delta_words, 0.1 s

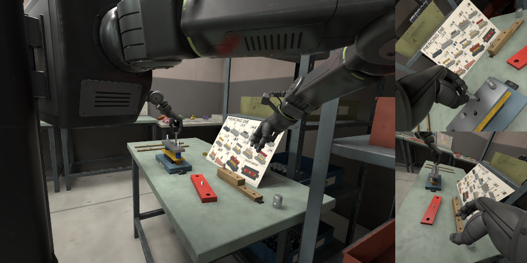R 187 141 565, -37 93 3, 9 0 100, 40, tips 12 13 105, 20 65 106, 5 66 106, -8 34 55, -17 33 50. L -107 184 979, 0 100 0, -96 0 -27, 7, tips 13 -28 104, 20 -49 106, 6 -46 105, -8 -35 50, -18 -34 45. Base. Camera 372, 1 18 98, 100 -4 0

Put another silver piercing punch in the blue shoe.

R right 0 tipaway 0 open 1t500499500l500500500 L down 4 close 7t500494498i499504499m499503499l500500500 B500500500
